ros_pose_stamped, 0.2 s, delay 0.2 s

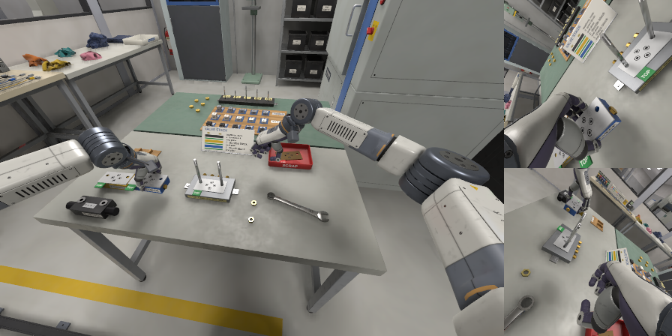R 645 -76 93, 0 0 -100, 35 94 0, 16, tips 17 26 106, 17 69 107, 6 44 74, -10 40 66, -21 39 60. L 576 322 73, -4 25 -97, -96 27 11, 50, tips 16 -16 124, 21 -82 126, 4 -81 125, -12 -79 121, -27 -75 109. Base. Head -2 43. Camera 134 -3 532, 73 -3 -68, -4 -100 0
right_pose: {position: {x: 0.6452, y: -0.0758, z: 0.0931}, orientation: {x: 0.177, y: 0.984, z: -0.001, w: 0.001}}
right_gripper: {position: 0.0157}
right_thumb: {thumb_x: 0.0170, thumb_y: 0.0255, thumb_z: 0.1062}
right_index: {index_x: 0.0170, index_y: 0.0687, index_z: 0.1075}
right_middle: {middle_x: 0.0062, middle_y: 0.0436, middle_z: 0.0740}
right_ring: {ring_x: -0.0099, ring_y: 0.0403, ring_z: 0.0659}
right_little: {little_x: -0.0213, little_y: 0.0391, little_z: 0.0596}
left_pose: {position: {x: 0.5760, y: 0.3218, z: 0.0731}, orientation: {x: -0.592, y: 0.796, z: 0.113, w: 0.058}}
left_gripper: {position: 0.0502}
left_thumb: {thumb_x: 0.0156, thumb_y: -0.0161, thumb_z: 0.1245}
left_index: {index_x: 0.0212, index_y: -0.0820, index_z: 0.1256}
left_middle: {middle_x: 0.0037, middle_y: -0.0807, middle_z: 0.1253}
left_ring: {ring_x: -0.0123, ring_y: -0.0792, ring_z: 0.1215}
left_little: {little_x: -0.0275, little_y: -0.0755, little_z: 0.1093}
base: {forward: 0.0000, left: 0.0000, turn_left: 0.000}
head: {pan: -0.043, tilt: 0.749}

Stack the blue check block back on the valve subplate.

right_pose: {position: {x: 0.6446, y: -0.0762, z: 0.0940}, orientation: {x: 0.177, y: 0.984, z: -0.001, w: 0.002}}
right_thumb: {thumb_x: 0.0170, thumb_y: 0.0253, thumb_z: 0.1063}
right_index: {index_x: 0.0167, index_y: 0.0681, index_z: 0.1074}
right_middle: {middle_x: 0.0062, middle_y: 0.0437, middle_z: 0.0736}
right_ring: {ring_x: -0.0100, ring_y: 0.0400, ring_z: 0.0652}
right_little: {little_x: -0.0210, little_y: 0.0391, little_z: 0.0589}
left_pose: {position: {x: 0.5782, y: 0.2942, z: 0.1483}, orientation: {x: -0.593, y: 0.795, z: 0.114, w: 0.057}}
left_gripper: {position: 0.0351}
left_thumb: {thumb_x: 0.0166, thumb_y: -0.0511, thumb_z: 0.1145}
left_index: {index_x: 0.0205, index_y: -0.0586, index_z: 0.1215}
left_middle: {middle_x: 0.0039, middle_y: -0.0689, middle_z: 0.1225}
left_ring: {ring_x: -0.0117, ring_y: -0.0761, ring_z: 0.1214}
left_little: {little_x: -0.0274, little_y: -0.0753, little_z: 0.1093}
